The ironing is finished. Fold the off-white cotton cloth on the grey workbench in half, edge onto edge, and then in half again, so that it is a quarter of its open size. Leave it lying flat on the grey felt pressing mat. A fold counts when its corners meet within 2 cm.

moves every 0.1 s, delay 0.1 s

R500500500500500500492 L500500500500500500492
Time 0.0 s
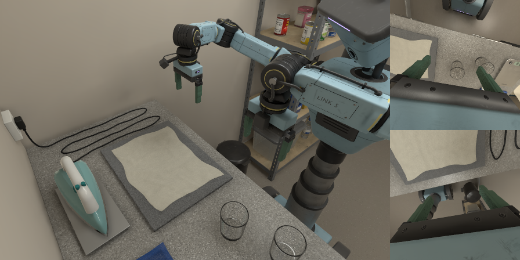C540 R492622444499600500439500580110e530586507 L546616369500600499561500420110e608574330

R496503502500504500500 L495504504502496500500
R490508505500511500485 L488509511505489499488
R486513507500515500500 L483513516506485499500
R485514508500516500492 L483515516507484499492
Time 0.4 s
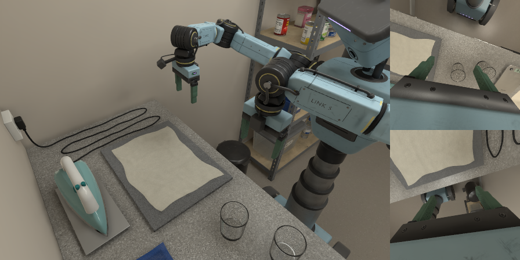C540 R489625446499600500451500587094e529587507 L541620374500600505571503430094e605577333

R487514507500516500500 L484516515507483500500
R488514506500516500491 L485516513507483500491
R488515506500516500500 L485516513507484499500
R488515506500517500492 L486517513507484499492
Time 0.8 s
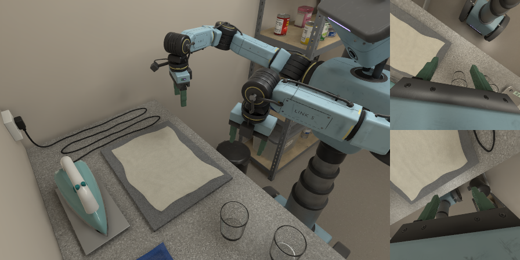C540 R483631449500600500474500597077e529589507 L535627380499599516586509451077e601582336

R489516505500516500500 L487518512507483500500
R490516505500516500492 L488517511507483500492e498509500
R491516505500516500500 L489518510507484499500
R491516505500516500492 L489518510507484499492
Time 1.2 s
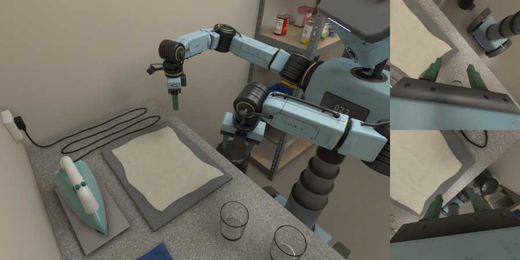C540 R478639451500600500499500600061e528591507 L529634385495596526596512475061e599587337

R492517504500516500500e499501499 L490519509507484500500
R492517503500516500491 L491518508507484500491
R493516503500516501500 L492518508507483500500
R493517504500516500492 L492519508507483499492
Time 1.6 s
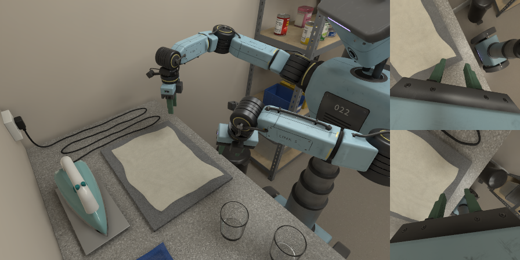C540 R475646453500600500524500597044e528592507 L525643389488593534599512502044e598593335

R494517503500516500500 L492519507507484499500
R495517502500516500497 L493519505507484500497
R495517502500516500500 L494519504507484500500
R496517502500516500500 L495519505507483499500e503507494
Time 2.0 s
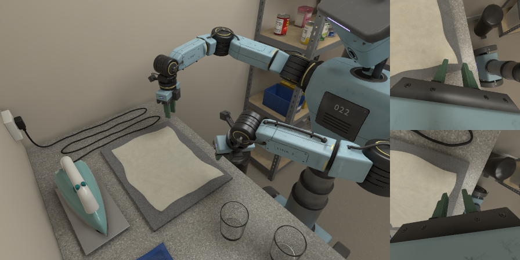C540 R472654454500600500547500588033e527595506 L522651392480589540596510527033e599599333

R496517502500516500500 L495518505507483499500
R496516502500516500500 L496517504507484500500
R497516502501516500500 L497518502507484500500
R498516501500516500500 L498518501507484499500
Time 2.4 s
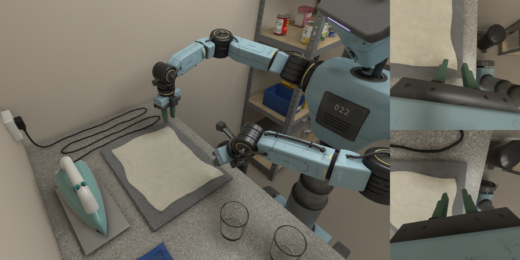C540 R471661455500600500567500574033e526596505 L521659393470585543586504551033e600602330

R498517501500513501500 L498518502506487499500
R499519501500509501500 L498521502503491500500
R500515500500504500500 L499516501501495500500
L500507500
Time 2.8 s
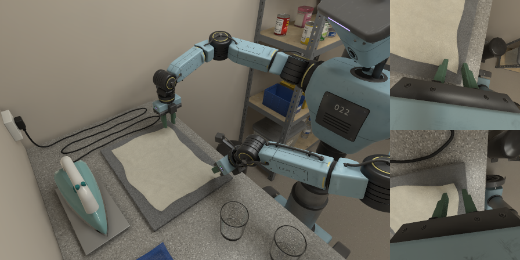C540 R470669455500600500577500564033e525598504 L520667394464583543577500564033e600606330

R500500500500500500500
hold
hold
R499502500 L500502501
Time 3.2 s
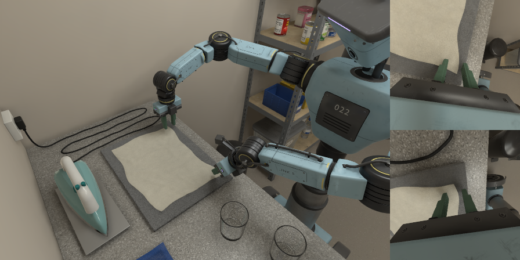C540 R470669455500600500577500564033e525598504 L520667394464583543577500564033e600606330

R497505500 L500506502
R497507500 L501508503
R499507500 L500508501
R500506500 L500506500
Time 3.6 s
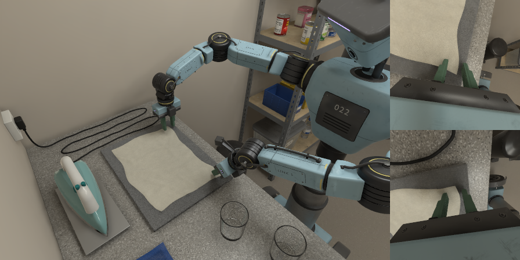C540 R469671455500600500577500564033e525599503 L520670395464583543577500564033e600607330

R500506500 L500505500
R500504500 L500504500
hold
hold
R500502500
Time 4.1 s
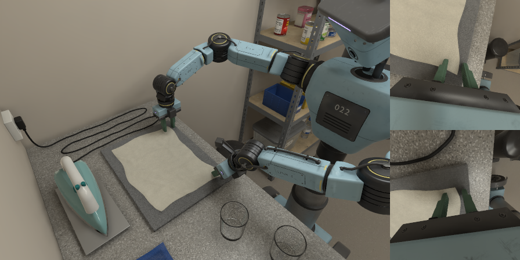C540 R469673455499600500577500564033e525600503 L520671395464583543577501564033e600608330

R500503500
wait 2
R498503499500501499495 L499504499500500499495
R497503497 L497504498
R496503497500500499495 L497504497500500499495
R496503496 L496504496
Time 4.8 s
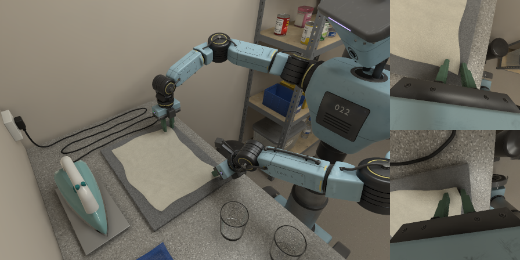C540 R469673454500600500578500563023e524600502 L519671394464583543577501564024e600609330

R496503497500500500495 L496504496500500499495
R495503496 L495504496
R496503497500500500495 L496504496500500500495e498501502
R496503497 L496504496e498499502
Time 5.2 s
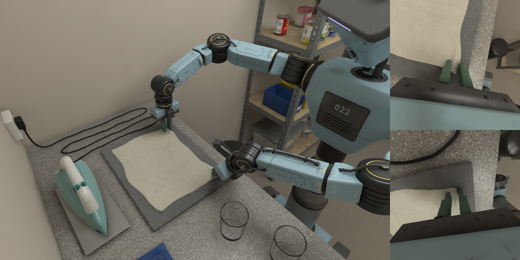C540 R467673453499600500578501563013e523600500 L518671393464582544577500564013e599609331

R498503499500500499497 L498504498500500499496
L498504498
R499503500500500500497 L500504499500500499497
hold
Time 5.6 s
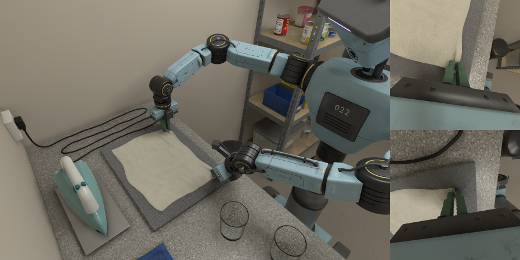C540 R466673453500600500578500563003e523600499 L517671392464582544577500563003e599609331

R500503500500499500497 L500504500
hold
R500502501 L500502500499500499497
R500493501500500499505 L501494501499500500500
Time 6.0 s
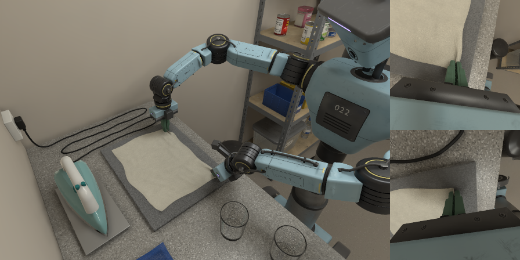C540 R466673453499600500577501563002e523600499 L517671392464582544577500563002e599609331

R501482502500500500500 L502483501
R502470502 L502469501500500501505
R504462503499500501500 L503461502
R503457503 L504456503499500500500
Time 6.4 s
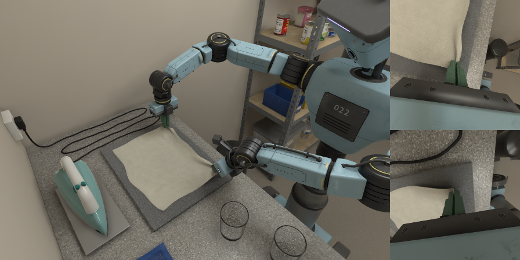C540 R467663453499600499577501564002e525597503 L518662393463582543577501563002e600602330

R503455503499500501500 L504454503499500501500e504471499
R504453503 L504453503499500501500e505468501
R504453504499500501500 L504452503499500501500e506472501
R505454505 L505453505499500501500e506475502
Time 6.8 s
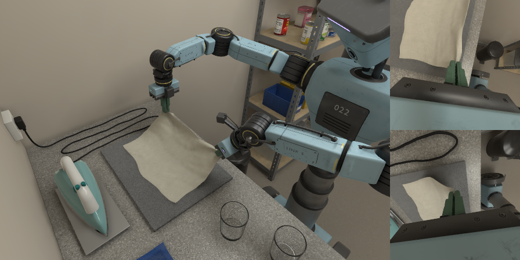C540 R469643455497600498577504563002e527592506 L520641394462583542577503563002e602589329

R506454506500500501500 L506453506499500501500e506476503
R508454507500500501500 L508453507499500501500e507475504
R508454507499500501500 L508454507e508475505
R505455504499500501500 L505454504499500501500
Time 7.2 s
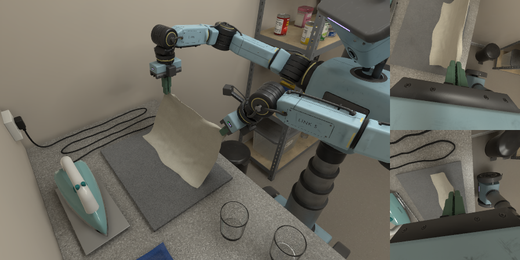C540 R472622458496600496577506563002e529587507 L523620397461583541577506563002e605578331

R499457499 L499457500
R486471488500500501500 L486471488499500501500
R473488477499500502500 L473488476499500501500
R468509474 L469509473499500502500
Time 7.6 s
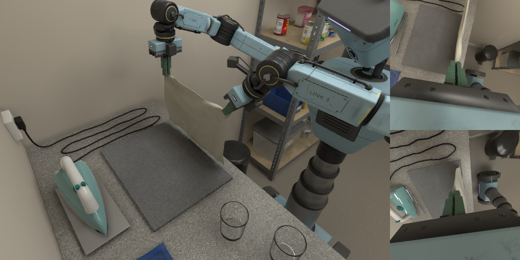C540 R469606455494600495577508563002e527580497 L520605394459583539577508563002e604575336

R470525476499500502500e489500472 L471526475
R475534480 L476535479499500502500
R478538483498500502500 L479538482498500502500
R478540482498500502500 L479539482
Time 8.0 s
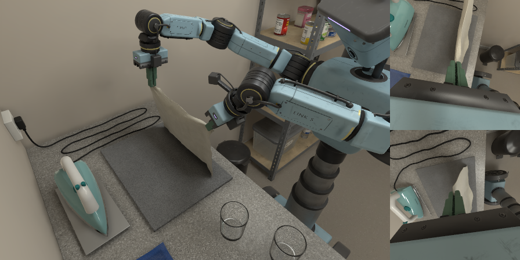C540 R457617445493600494577510563002e522582486 L507616384458582538577510563002e599585337

R477539481499500502500 L478539481499499501500e491522508
R478538482499500502500 L479539481498499502500
R480538483499500502500 L481539482
R486541489 L486542488
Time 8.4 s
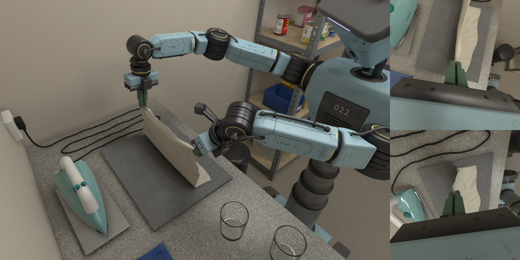C540 R447635437490599492577513563002e518590475 L498633376456582537577513563002e595596342

R493544496501500500500 L493544495500500499500
R504542504502500498500 L504541504502500498500
R513537511503500497500 L514537511503500497500
R517528514503500497500 L518528513503500497500
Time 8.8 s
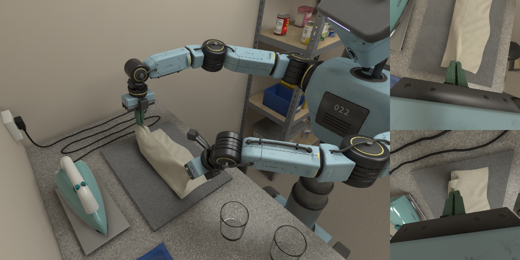C540 R446653436492599494577510563002e517597476 L497652376458582538577510563002e594607341

R516519514502500497500 L516519513502500497500e506503487
R510510509 L510510508501500498500
hold
hold
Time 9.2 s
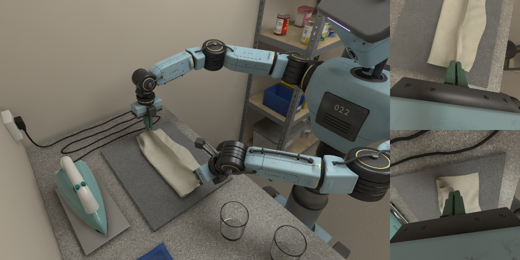C540 R451661441495600496577506563002e518599482 L502659380460582540577506563002e596608337

hold
hold
hold
hold
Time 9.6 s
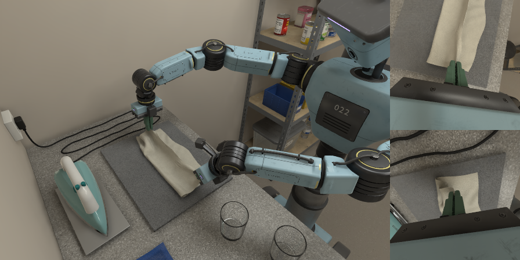C540 R451661441495600496577506563002e518599482 L502659380460582541577506563002e596608337

R505506504501500499500 L504507504501500499500
R511513509e502498512 L509513509
R513518511502500498500e504501514 L511517511501500498500
R513518511502500498500 L511518511502500498500
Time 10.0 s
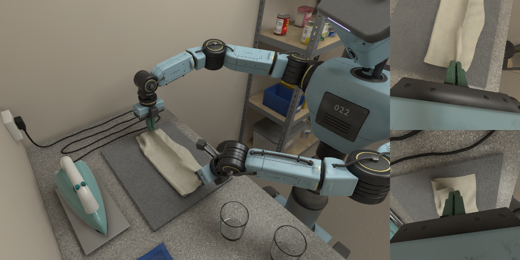C540 R454664443497600497577504563002e518599486 L505663383462582541577504563002e597610336

R509518507502500498500 L508518507502500498500
R506515504502500498500 L505515504502500498500
R503508502501500498500 L502508502501500498500
hold
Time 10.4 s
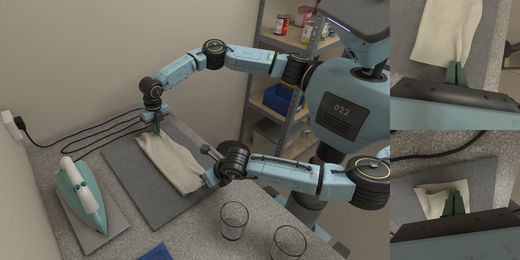C540 R458671446500600500577500563002e519601488 L508670385464582544577500563002e597613336

hold
L500500500
hold
R502500502
R505500504500500500513 L500500500500499500512
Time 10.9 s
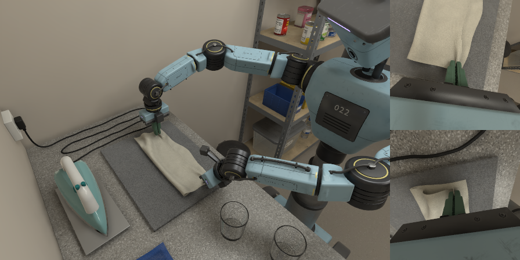C540 R458672446500600500577500563002e519601488 L508670385465583544577500563002e597613336

R506500505 L502500502
R505500505500500500522 L504500503500500500522
R505500504 L505500504
R505500504 L505499505
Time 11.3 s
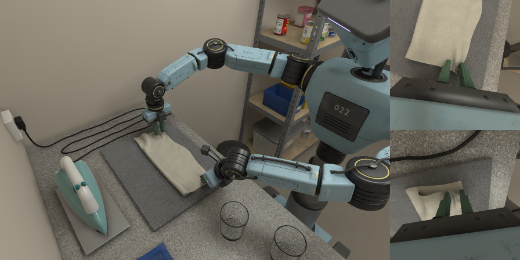C540 R460672448500600500577500564030e520601492 L509670386464583544577500564030e597613335

R504499503 L504498504
R503498502 L502497502
R501495501 L501489500
R500492501 L502480499499500500500
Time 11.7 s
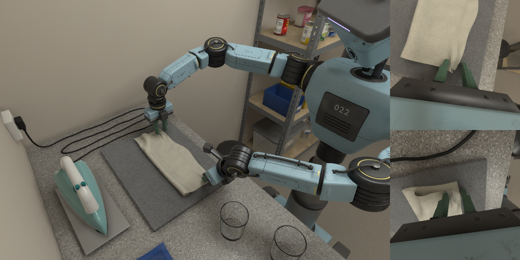C540 R462671449500600500577500564030e521601494 L511669388465583544577499564030e598611334

R499488500500501500500e500499501 L506472498498500499500e503477495
R498486499499503500503e501494500 L510467496e505473491
R497487499498509500500 L514466494499500498500
R496487498496514501500 L519468493498500498500
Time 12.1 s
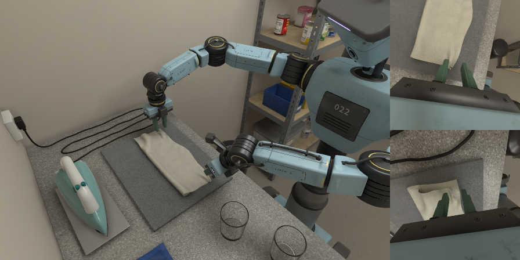C540 R461666449500600499580501560033e521599494 L514656386465584542577500564030e600600330

R496488498495517501500 L522470492498500498500
R496489498495517501500 L526473491498501498500
R495491497496517500500 L530475489
R494492497496517500503 L532477487499500498500
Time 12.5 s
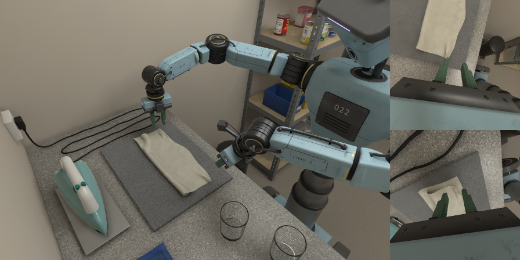C540 R460661448498600492592505538033e522598496 L524643382468586539577500564030e608591321

R494493497495516501500 L534480487498500498500e525478481
R493494498495516501500 L536482487498500498500
R493495498495517501500 L538484486498500498500
R493496497496517500500 L539485485498500498500
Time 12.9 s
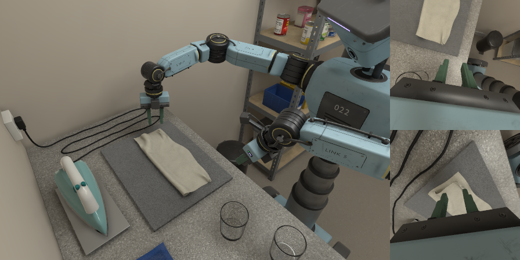C540 R457658447494599486599508513036e522598497 L540635376469588537577500564030e620582312

R493497497496517500500 L539487485498501498500
R493498496495517501503 L539489485499501498500
R493500497495517501500 L539491485499500498500
R493500497495517501500 L538492485498500497500
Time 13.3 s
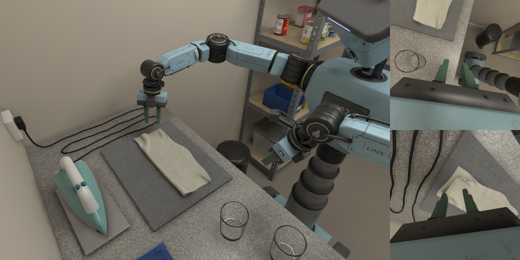C540 R454656446489598481599508486039e522598498 L557629369471589534577500564030e635579304

R493501497496516501500 L536492486e532493489
R494503498496516501500 L535494487498500498500
R494504498495517500500 L533495487498500498500
R495505498495517500503 L531496488498501498503
